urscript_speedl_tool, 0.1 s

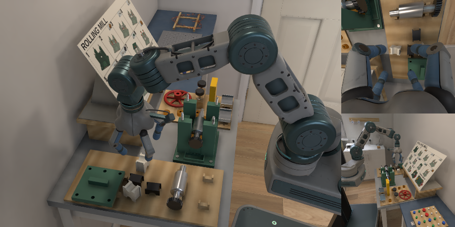R -85 706 728, 5 99 16, -88 12 -47, 83, tips 0 -51 158, 53 0 158, 0 51 158, -53 0 158. Base. Camera 849, 0 63 77, 100 0 0

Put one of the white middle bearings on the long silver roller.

speedl(in_tool([-0.016, 0.000, 0.149, 0.05, -0.03, 0.00]), a=5)
rq_move(158)
set_thumb([0.000, 0.039, 0.000])
set_index([-0.036, 0.000, 0.000])
set_middle([0.000, -0.035, 0.000])
set_ring([0.036, 0.000, 0.000])
set_base([0.000, 0.000, 0.00])
